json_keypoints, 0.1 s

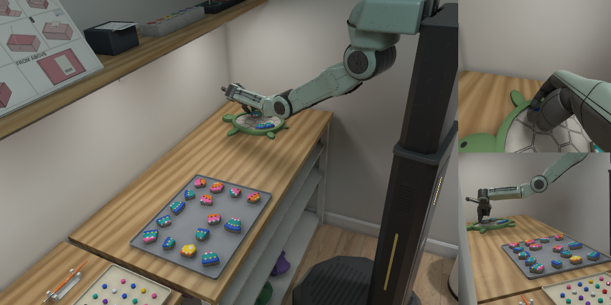R 777 -308 47, 27 -27 -92, -27 -94 20, 1, tips 21 42 145, 23 69 147, 8 54 76, -13 52 67. Base. Camera -294 1056 893, 57 -62 -53, -77 -63 -9
{"arm": {"points": [745.1, -275.6, 157.9, 780.3, -298.6, 45.1, 774.6, -318.1, 49.2], "thumb": [21.0, 41.6, 145.5], "index": [22.6, 69.1, 146.5], "middle": [8.2, 53.9, 76.1], "ring": [-13.4, 52.1, 67.3]}, "base": [0.0, 0.0, 0.000]}

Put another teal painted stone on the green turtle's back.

{"arm": {"points": [745.2, -274.5, 177.8, 783.0, -288.6, 63.1, 772.7, -325.4, 70.9], "thumb": [20.0, 26.6, 148.5], "index": [20.6, 85.1, 149.6], "middle": [8.2, 50.9, 81.1], "ring": [-13.4, 49.1, 74.2]}, "base": [0.1, 0.0, 0.000]}
